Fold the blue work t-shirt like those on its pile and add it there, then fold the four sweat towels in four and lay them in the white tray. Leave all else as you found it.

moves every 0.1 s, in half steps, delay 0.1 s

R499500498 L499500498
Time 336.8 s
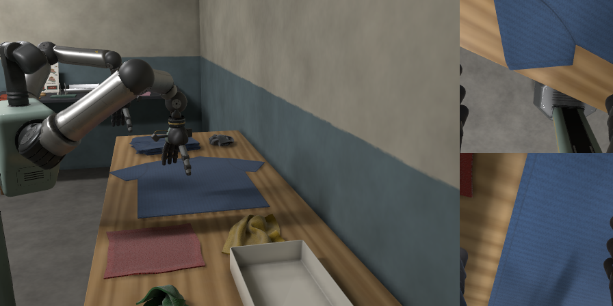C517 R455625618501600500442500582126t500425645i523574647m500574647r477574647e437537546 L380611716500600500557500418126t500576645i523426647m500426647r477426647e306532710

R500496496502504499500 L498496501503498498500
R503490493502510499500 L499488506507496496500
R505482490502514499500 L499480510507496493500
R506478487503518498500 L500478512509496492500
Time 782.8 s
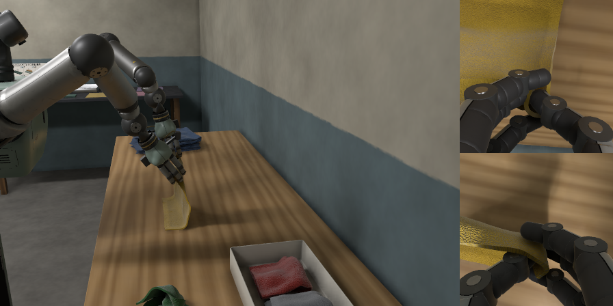C517 R460623580550582527547500412000t500495645i523496643m500512648r477497643e424520500 L449622636525597505476501597000t500503645i523503644m500486648r477503644e380523678

R533528507e524544496 L533528507e526530495
R535528506e521540499 L533528507e525538498
R535526506e515532505 L534526509e523536495
R533524507 L534524509
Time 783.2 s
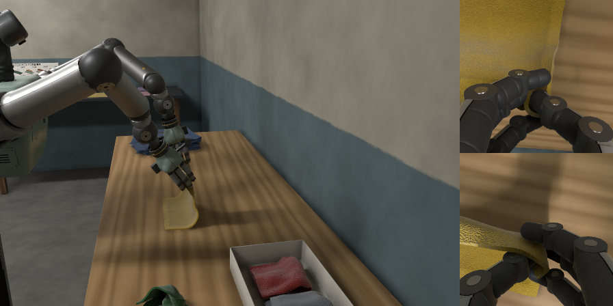C517 R468629582550582527547500412000t500495645i523496643m500512648r477497643e428528501 L456629638525597505476501597000t500503645i523503644m500486648r477503644e386529677

R533526507 L533524507
R535524506e515534505 L533524507
R532520505e515540497 L530520506
R527516504e512534500 L527516504
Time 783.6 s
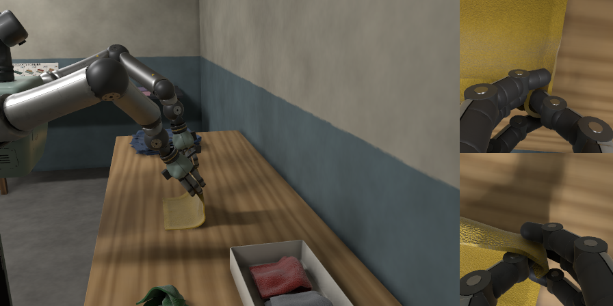C517 R476634584550582527547500412000t500495645i523496643m500512648r477497643e431535502 L464634639525597505476501597000t500503645i523503644m500486648r477503644e390534674

R518512502 L519512504502500499500
R511506502 L512506504
R504504500 L504502502
R502500499500502500500
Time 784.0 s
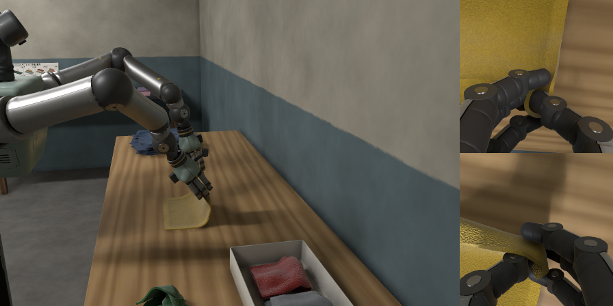C517 R481637585550582527547500412000t500495645i523496643m500512648r477497643e432539502 L469637640525597505476501597000t500503645i523503644m500486648r477503644e393536672

hold
hold
R497500499
R494500499 L496502498
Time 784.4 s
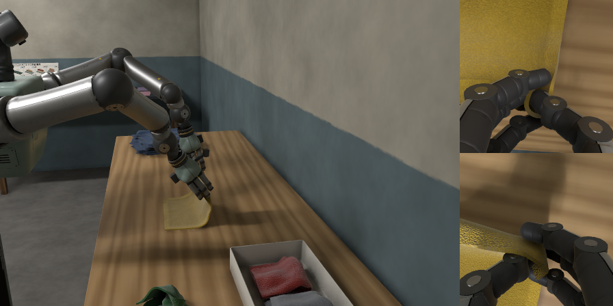C517 R481637585550582526546500411000t500495645i523496643m500512648r477497643e432540503 L469637641525597505476501597000t500503645i523503644m500486648r477503644e393536672

R490502499501500497500 L490502499501500497500
R483504499 L483504499
R476506499501502497500 L477508498501502494500
R472508497502502496500 L472512497503502493500
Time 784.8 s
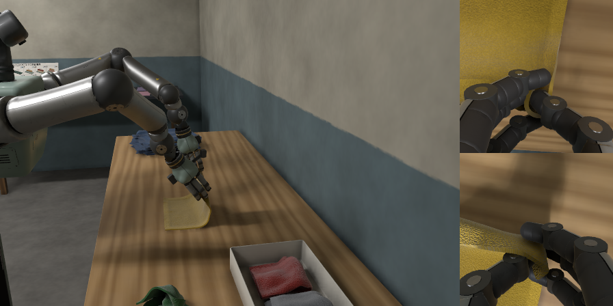C517 R479638585552581527546500411000t500495645i523496643m500512648r477497643e433540503 L467638640527596506476501597000t500503645i523503644m500486648r477503644e392536673

R467512497502502496500 L467514497502502492500
R465516497502502496500 L466516496502504492500e485518529
R463518498502502496500 L465518497501502494500e489524526
R463520498502502496500 L465520497501502497500
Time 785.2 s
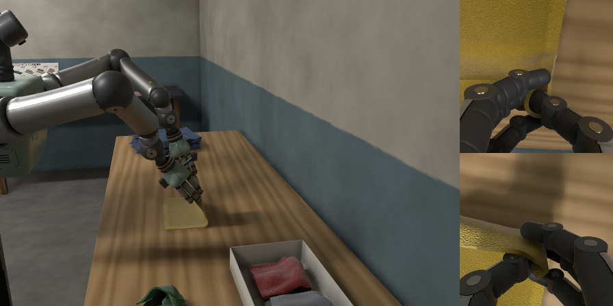C517 R472641584554579527545500411000t500495645i523496643m500512648r477497643e433541503 L461641640532594507479500598000t500503644i523503644m500486648r477503644e389538678

R467520497 L469522496
R469522496 L468524495e496530517
R469524496 L470524494e496536519
R469526496 L470526498
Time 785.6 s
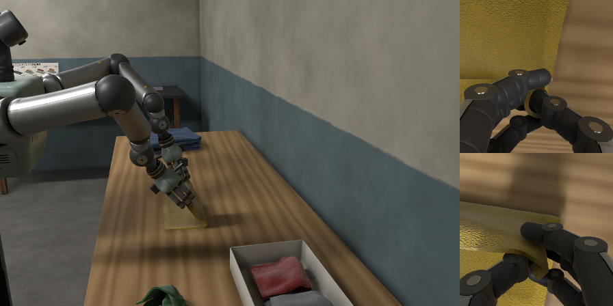C517 R465646584556578527544500410000t500495645i523496643m500512648r477497643e434543504 L454646639533594507479500598000t500503644i523503644m500486648r477503644e387543683

R469528496 L472526497
R471528495 L471526495
R471528495 L475526495
R473526496 L476528496
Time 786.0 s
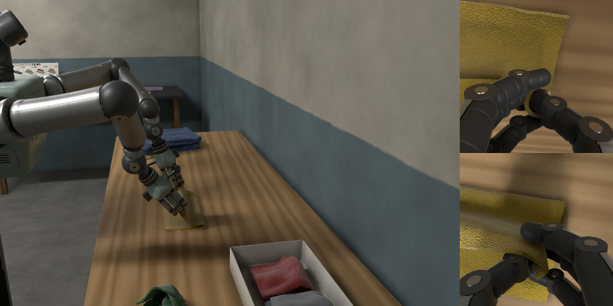C517 R459652583556578527544500410000t500495645i523496643m500512648r477497643e435547506 L448652638533594507479500598000t500503644i523503644m500486648r477503644e386547685

R473528496e506536498 L476530496
R476528496e507542496 L478528495
R481524496e504530500 L481526496
R485518495e502518499 L486520497
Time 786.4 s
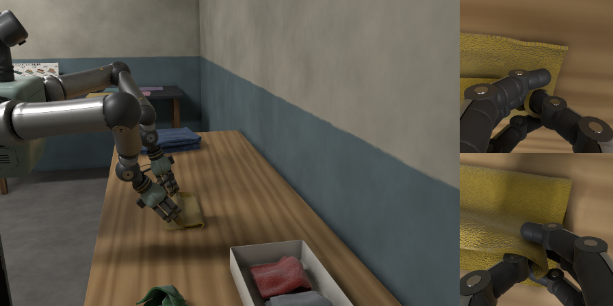C517 R454658582556578527544500410000t500495645i523496643m500512648r477497643e436554506 L444658637533594507480500598000t500503644i523503644m500486648r477503644e386551686

R486514497 L490514499
R492508498 L493508497
R496504498
L497500499
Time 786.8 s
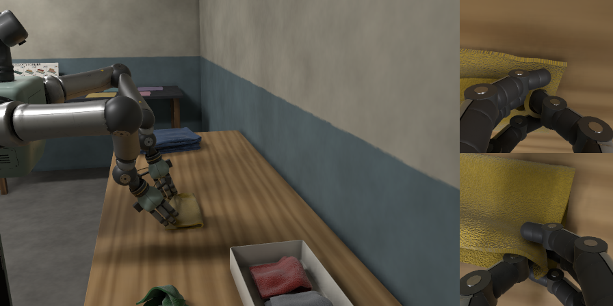C517 R452660582556578527544500410000t500495645i523496643m500512648r477497643e436557507 L442661637533594507480500598000t500503644i523503644m500486648r477503644e387553686

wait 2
R497500499t500512494i500502501m500487496r500501501 L497500499t500489493i500499500m500514495r500500499
R494500499t500506497i500505502m500489497r500504502 L494500499t500494497i500496502m500512497r500497501
R492500498t500497499i500512503m500496498r500511503 L492500498t500504500i500490503m500507498r500490503
R492498498t500497500i500509503m500494498r500508503 L492500498i500492503m500509498r500491503
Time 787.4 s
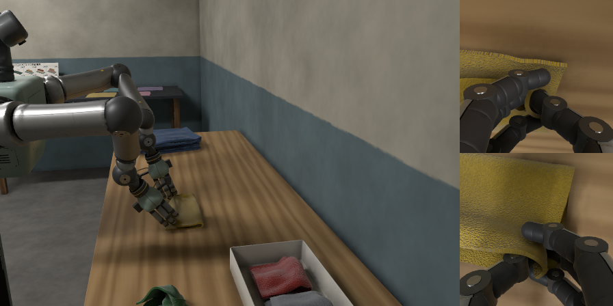C517 R452661582556579527544500410000t500494645i523497644m500512648r477498644e436557507 L442661637533594507480500598000t500503644i523502644m500486648r477503644e386553687

R492498498t500494500i500509502m500497498r500510502 L491498497t500507500i500492501m500506497r500488502
R490498499t500496500i500504501m500496498 L491498497t500504500i500497501m500508497r500496501
R489496498t500494500i500506500m500500498r500506500 L491496497t500507500i500495500m500504497r500495500
R486494497t500496500i500502500m500500498r500502500 L489496498t500505500i500497500m500504498r500498500
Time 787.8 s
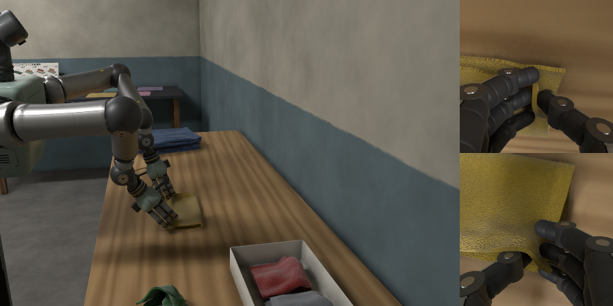C517 R450660581556579527544500410003t500489645i523508647m500510647r477509647e436557507 L440661637533594507480500598002t500510645i523493646m500490647r477492646e386553687

R485492495t500494500i500505500m500504499r500504500 L485492495t500508500i500495500m500499498r500495500
R483490496t500498500i500503500m500503500r500502500 L483488496t500505500i500497500r500497500
R483480496t500497500i500506500m500506501r500505500 L483480496t500504500i500495500m500494500r500495500e496482500
R483470496t500499500i500503500m500504501r500503500 L482470495t500501500i500497500m500495501
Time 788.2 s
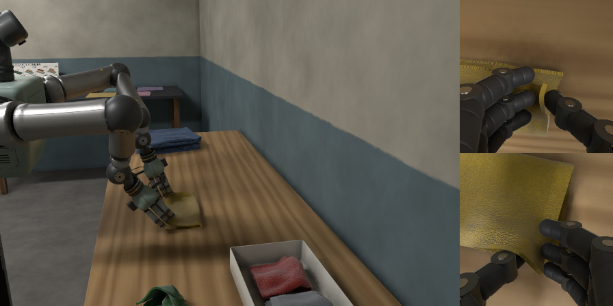C517 R447659581556578527544500410010t500484645i523512646m500512645r477513647e436556507 L437659636533594507479500598008t500517645i523488646m500491645r477488646e385552688

R486458497t500496500i500505500m500506501r500505500 L485460495t500503500i500494500m500492501r500494500
R489454498498500501500t500498500i500502500m500502500r500502500 L487454499t500501500i500497500m500496501r500497500
R495464503498502504500t500495500i500505500m500505500r500505500 L484462508503506501500t500504500i500494500m500494501r500495500
R500478507497504509500t500493500i500507500m500507500r500507500 L483472518506512501500t500507500i500493500m500492501r500493500
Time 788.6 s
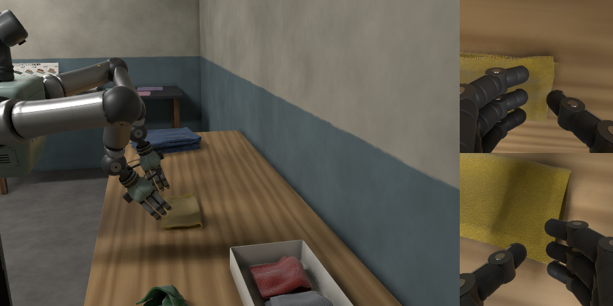C517 R444650580555579527544500410018t500481645i523517646m500517646r477517647e435550508 L434651636533594507480500598018t500519645i523483646m500484646r477483646e383546689

R504480514495506515500t500490500i500510500m500510500r500510500 L476472530507520503500t500510500i500490500m500490500r500490500
R506476517493508519500t500489500i500511500m500511500r500511500 L468464540508528505500t500511500i500489500m500489500r500489500
R506474524493510519500t500488500i500511500m500511500r500511500 L466460543510530505500t500512500i500488500m500488500r500488500e442474535
R507476526491510520500t500488500i500512500m500512500r500512500 L468462542510530505500t500512500i500488500m500488500r500488500e445476529
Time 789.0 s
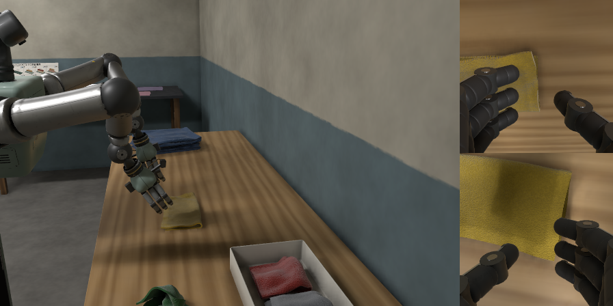C517 R445645583548585522540501408036t500473645i523526647m500526646r477526647e434545509 L430644642533594506494495600036t500527645i523474646m500474647r477474646e374542695

R510480527493508522500t500488500i500512500m500512500r500512500 L471464540510530505500t500512500i500488500m500488500r500488500e442492533
R513484527494508520500t500487500i500512500m500512500r500512500 L473466539510530505500t500513500i500488500m500488500r500488500e444510534
R511488531493508519500t500488500i500511500m500511500r500511500 L473466539509530506500t500512500i500489500m500489500r500489500e444512531
R513490535491508520500t500491500 L473466539507530507500m500492500r500492500
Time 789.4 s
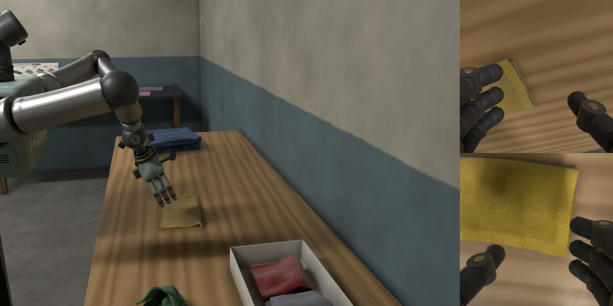C517 R447641589535592514533502406063t500459645i523540647m500540647r477540647e434542514 L423636651531595506518488598063t500541645i523460647m500460647r477460647e361541702

R515494538491508520500 L476468537507530510500
R519494540493508522500m500502500 L478468536507530510500i500498500
R521494544493506522500 L481468536507528510500e460488509
R522494545491506520500 L483468537507528510500t500501500e467484505
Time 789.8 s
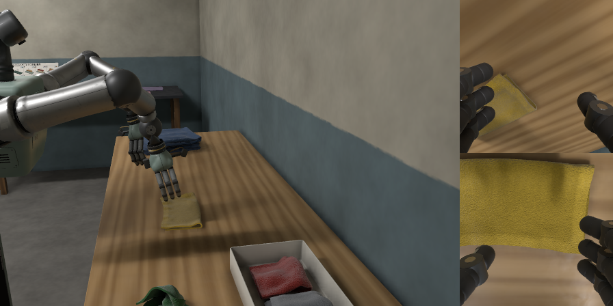C517 R451639597521598506527501404078t500451645i523547647m500547647r477547647e433542524 L418628660526597505541485590078t500548645i523453647m500452647r477452647e349541707

R522496548491506520500 L485470536507530510500
R523498550493508519500 L484472534505530508500
R520500542495506515500e473506580 L487478528504524507500
R515500531497504509500e473500565 L492484517503516505500
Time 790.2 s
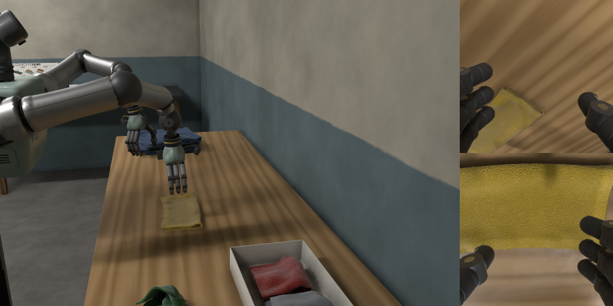C517 R455638608505600500522498403079t500451645i523547647m500548647r477547647e429545541 L414622668520598504561485578079t500549645i523452647m500452647r477452647e342540708

R509498513498502504500e483500537 L494492506502508503500
Re494500513
R501500497
hold
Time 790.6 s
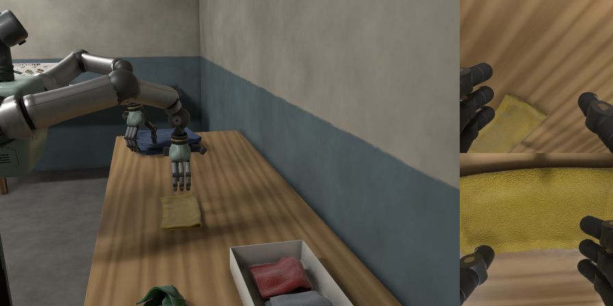C517 R457638612500600497521497402079t500451645i523547647m500548647r477547647e425545550 L413620671517598503567486573079t500549645i523452647m500452647r477452647e340540709

L499500498
hold
L501498497
hold
hold
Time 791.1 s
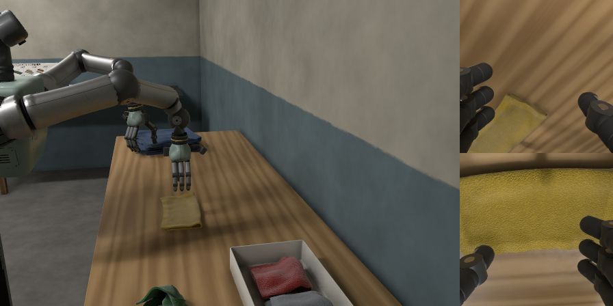C517 R457638612500600497521497402079t500451645i523547647m500548647r477547647e425545550 L413620671517598503567486573079t500549645i523452647m500452647r477452647e341540709

L499500498
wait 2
R498506497
R497514495
R495526496
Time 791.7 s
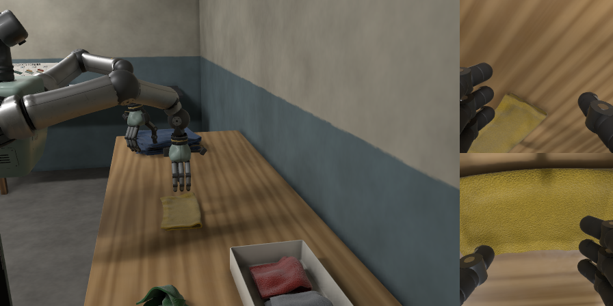C517 R457639612500600497521497402079t500451645i523547647m500548647r477547647e426545550 L413620671517598503567486573079t500549645i523452647m500452647r477452647e341539709

R493534497500502500500
R492542495
R494548494502502499500
R495552496
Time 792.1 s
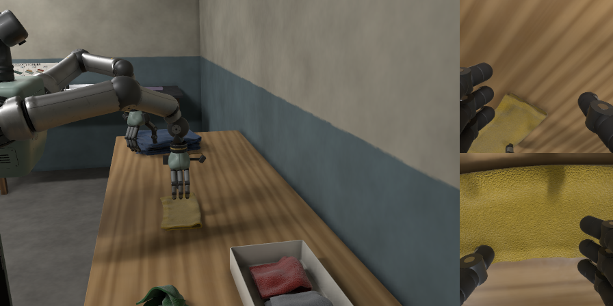C517 R456647612500600497520497402079t500451645i523547647m500548647r477547647e427549550 L413620671517598503567486573079t500549645i523452647m500452647r477452647e341539709

R498552497
R499544498
R499536498
R497528499
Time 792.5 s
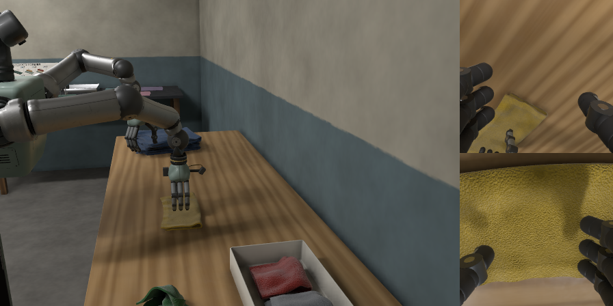C517 R456658612501600498519498402079t500451645i523547647m500548647r477547647e427556550 L413620671517598503567486573079t500549645i523452647m500452647r477452647e341539709

R499518498
R499510498
hold
hold
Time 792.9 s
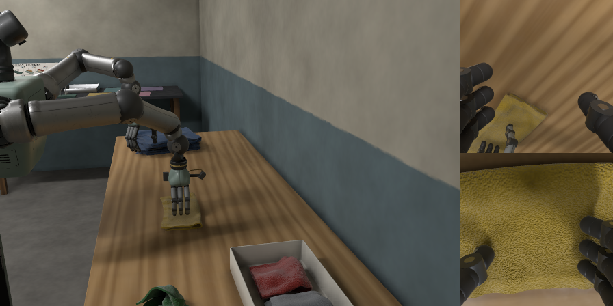C517 R456662612501600498519498402079t500451645i523547647m500548647r477547647e427559551 L413620671518598503567486573079t500549645i523452647m500452647r477452647e341539709

hold
hold
hold
R500498496
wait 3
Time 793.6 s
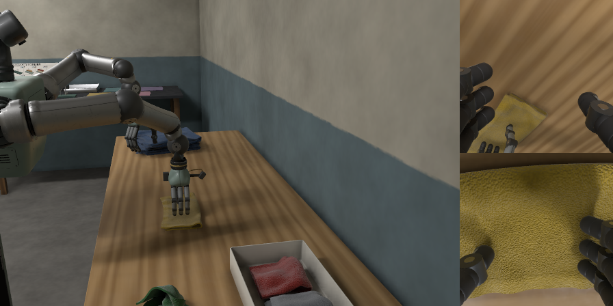C517 R456661611501600498519498402079t500451645i523547647m500548647r477547647e427559551 L413620671517598503567486573079t500549645i523452647m500452647r477452647e341539709

R499502498
R499504498
R497506499
R499506498
R499506498
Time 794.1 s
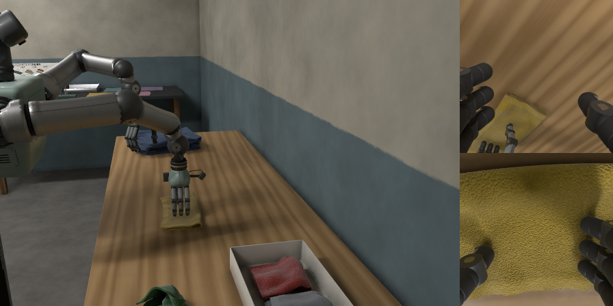C517 R456662611501600498519498402079t500451645i523547647m500548647r477547647e427560551 L413620671517598503567486573079t500549645i523452647m500452647r477452647e341539709

R499506498
R498506497
R498508497
hold
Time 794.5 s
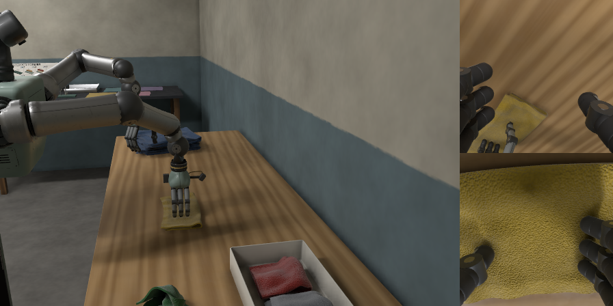C517 R456663611501600498519498402079t500451645i523547647m500548647r477548647e427560551 L413620671518598503567486573079t500549645i523452647m500452647r477452647e341539709

hold
R498506497i500501500r500501500
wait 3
Ri500499500
R498506497t500507500i500496500m500496500r500497500
Rt500514499i500493500m500493500r500493500
R498508497t500518499i500491500m500490500r500491500
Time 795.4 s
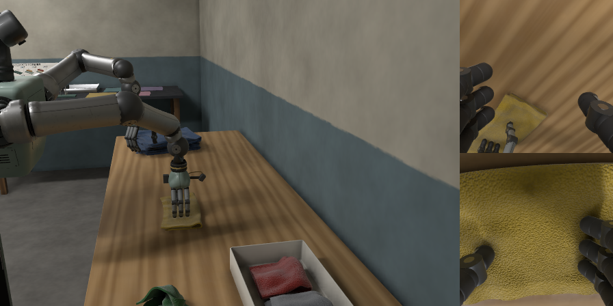C517 R456664611501600498519498402077t500452645i523547646m500547646r477547647e427561551 L413620671518598503567486573079t500549645i523452647m500452647r477452647e341539709

Rt500517498i500491500m500490500r500490500
Rt500513499i500490500m500490500r500490500
R499506498501500502500t500507499i500493499m500493499r500493499
Rt500498501i500498500m500498500r500498500
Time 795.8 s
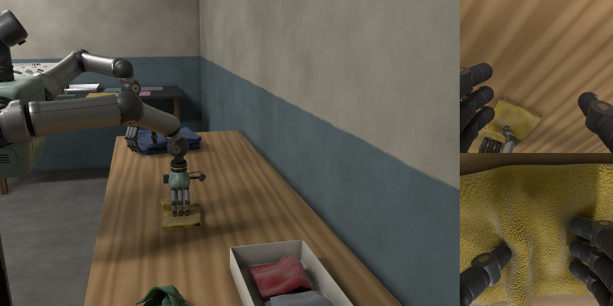C517 R456664611501600498519498402051t500469644i523537646m500537646r477538647e427561551 L413620671518598503567486573079t500549645i523452647m500452647r477452647e341539708

Rt500490501i500504500m500503500r500503500
Rt500488502i500505501m500505501r500505501
R496506498t500488501i500506501m500505501r500505501
Rt500490501m500505501r500505501
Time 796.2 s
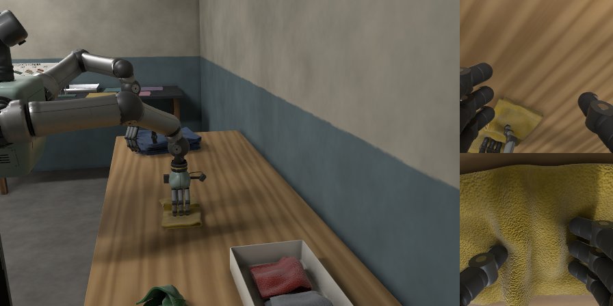C517 R456664612500600498519498402058t500462645i523538646m500538646r477538646e427561552 L413620671518598503567486573079t500549645i523452647m500452647r477452647e341539708

Rt500491500i500504500m500504500r500504500
Rm500504500r500504500
Rt500502500i500499500m500499500r500499500
Rt500510499i500495500m500495500r500495500
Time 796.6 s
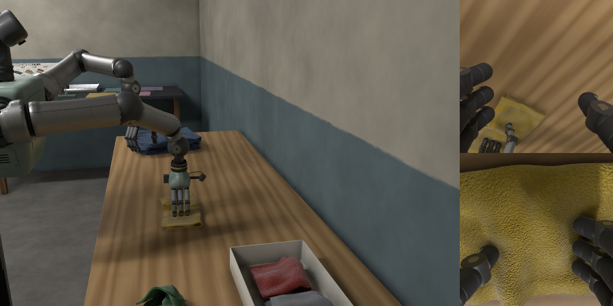C517 R456664612500600498519498402069t500455645i523541646m500542647r477542647e427561551 L413620671518598503567486573079t500549645i523452647m500452647r477452647e341539709

Rt500518498i500491499m500491499r500491499
Rt500520497i500490499m500490499r500490499
Rt500517497i500489499m500489499r500489499
Rt500510499m500491500
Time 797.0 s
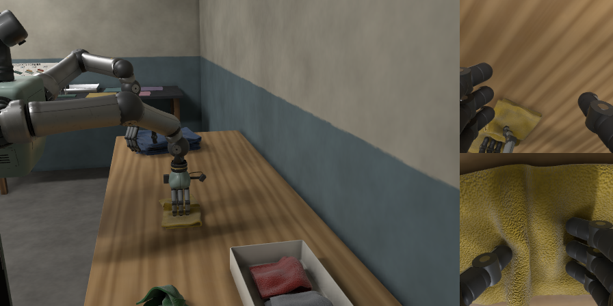C517 R456664611500600498519498402045t500471643i523534646m500534646r477534646e427561551 L413620671518598503567486573079t500549645i523452647m500452647r477452647e341539708

Rt500504500i500495500m500495500
R497508499t500496501i500500501m500500501r500500501
Rt500490502i500504501m500504501r500504501
R497506499t500488502i500505501m500505501r500505501
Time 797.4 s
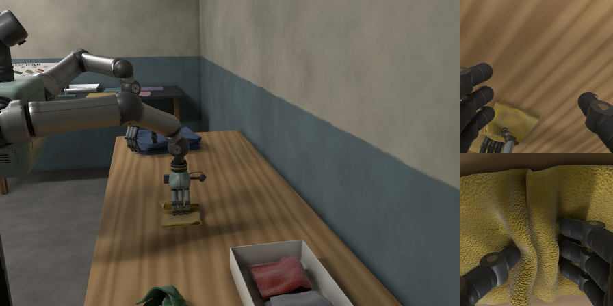C517 R456664611500600498519498402036t500475643i523529646m500529646r477529646e427561552 L413620671518598503567486573079t500549645i523452647m500452647r477452647e341539708

Rt500489502i500505501m500505501r500505501
Rt500490502i500505501m500505501r500505501
Rt500492501i500505501m500505501r500505501
hold
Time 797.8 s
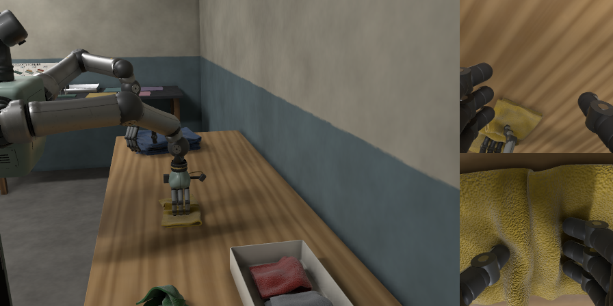C517 R456664612500600498519498402050t500465645i523533646m500533646r477533647e427561552 L413620671518598503567486573079t500549645i523452647m500452647r477452647e341539709

Rt500501500i500499500m500499500r500499500
R497508495t500509499i500495500m500495500r500495500
R497506495t500516497i500492499m500492499r500492499
Rt500519495i500491498m500491498r500490498
Rt500517496i500490498m500490498r500490498
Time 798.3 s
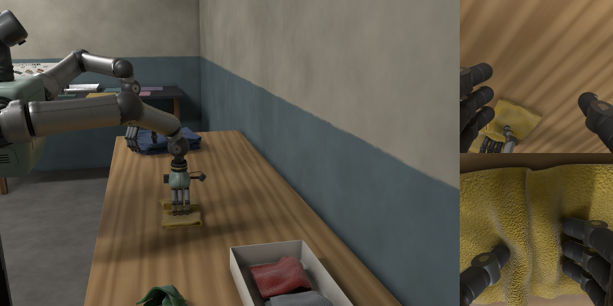C517 R456664611500600498519498402044t500469644i523530646m500531646r477531646e427561551 L413620671518598503567486573079t500549645i523452647m500452647r477452647e341539708

R497508499t500509498i500493499m500493499r500493499
Rt500502501i500496500m500496500r500496500
Rt500498502i500498501m500498501r500498501
Rt500497502i500499501r500499501
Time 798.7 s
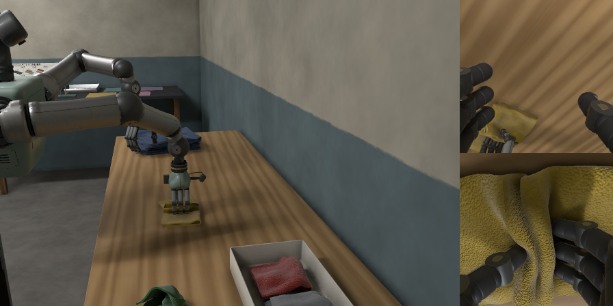C517 R457664611500600498519498402024t500481642i523523645m500523645r477522645e427561551 L413620671518598503567486573079t500549645i523452647m500452647r477452647e341539708

Rt500497502
Rt500497502i500500501m500500501r500500501
Rt500495502i500502501m500502501r500502501
Rt500493502i500504501m500503501r500504501
Rt500493501m500504500r500504500
Rt500493501i500504501m500504501r500505501
Rt500493501i500504501m500504501
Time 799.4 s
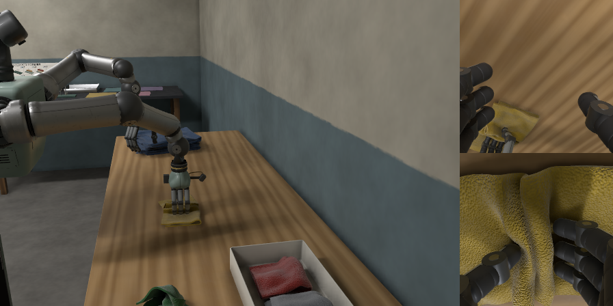C517 R456664612500600498519498402031t500476644i523524646m500524646r477524646e427561552 L413620671518598503567486573079t500549645i523452647m500452647r477452647e341539709

Ri500504501m500504501r500504501
Rt500495501i500504501m500504501r500504501
Rt500501500i500500501m500500501r500500501
R497506495t500507499i500497500m500497500r500497500
Rt500513497i500494499m500494499r500493499
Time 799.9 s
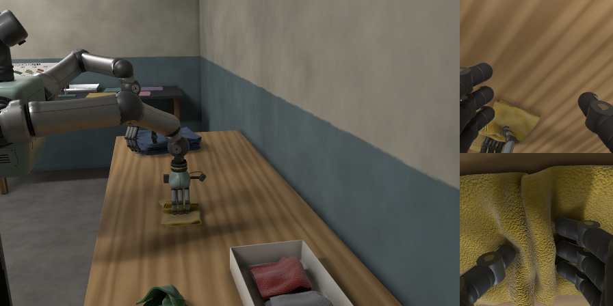C517 R456664612500600498519498402037t500471645i523526646m500526646r477526647e427561552 L413620671518598503567486573079t500549645i523452647m500452647r477452647e341539709

R498508497t500515495i500492498m500492498r500492498
Rt500515495i500491498m500491498r500491498
Rt500510497
Rt500509498i500494499m500494499r500494499
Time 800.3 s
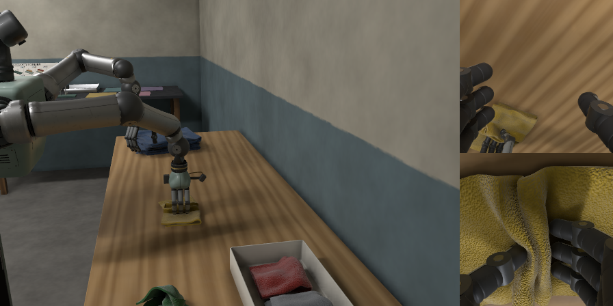C517 R457664611500600498519498402018t500484641i523519645m500520645r477519645e427561551 L413620671518598503567486573079t500549645i523452647m500452647r477452647e341539708

R496506498t500507498i500495499m500494499
Rt500504500i500496500m500495500
R497508499t500501500i500498500m500496500r500498500
Rt500506498i500495499m500494499r500496499
Rt500510496i500494498m500492498r500494498
hold
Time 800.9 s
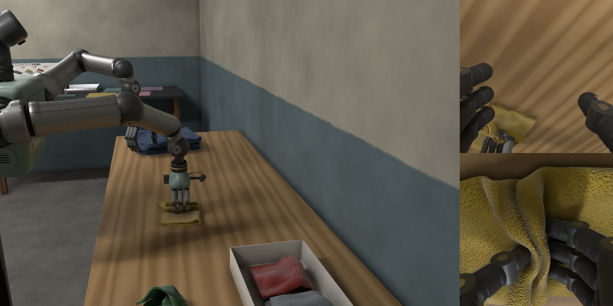C517 R457664611500600498519498402014t500486642i523515645m500518646r477516645e427561551 L413620671518598503567486573079t500549645i523452647m500452647r477452647e341539708

R496506498t500510496i500494499m500492498r500494499
R496506498
hold
Rt500510496m500491498r500494498
hold
Ri500495498
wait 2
Rt500509497i500496499m500492498r500496499
Rt500502499i500501500m500496499r500499500
Rt500494502i500505501m500501500r500504501
Rt500492503i500507502m500503501r500506502
